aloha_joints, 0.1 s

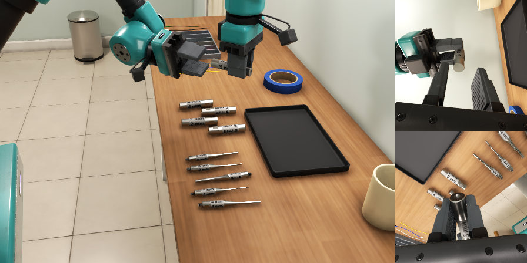R joints -31 44 84 -19 63 91, 642 25 193, 0 1 -100, -76 -64 -1, 18. L joints 7 32 120 114 60 84, 578 99 186, 63 -77 0, 26 22 -94, 36. Camera 303 -650 545, 28 78 -56, 94 -34 1
[0.118, 0.559, 2.086, 1.986, 1.055, 1.466, 0.38, -0.542, 0.767, 1.473, -0.331, 1.102, 1.592, 0.19]

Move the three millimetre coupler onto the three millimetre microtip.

[0.102, 0.568, 2.077, 2.010, 1.043, 1.572, 0.38, -0.542, 0.767, 1.473, -0.330, 1.102, 1.591, 0.11]
